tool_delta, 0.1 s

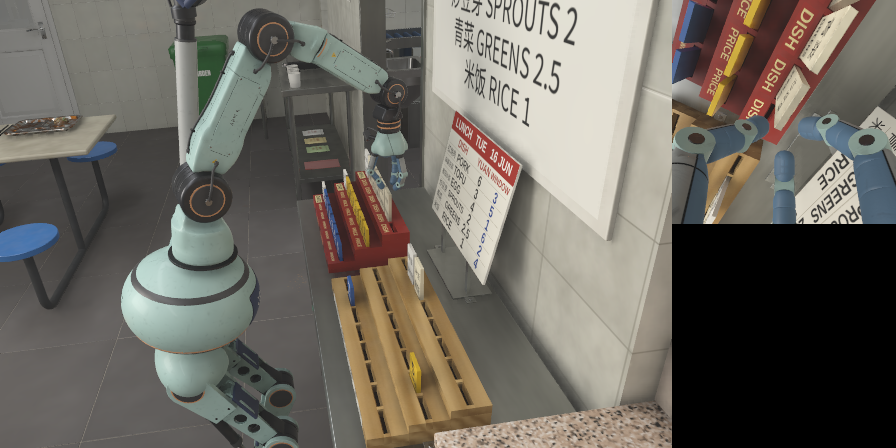R 111 604 1369, 1 100 1, 99 -1 13, 28, tips 0 -23 147, 18 12 147, -18 11 146. Base. Camera 815, -3 46 88, 100 6 0

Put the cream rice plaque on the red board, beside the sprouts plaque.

R453500498500500500501t500500500i501500500m499500500
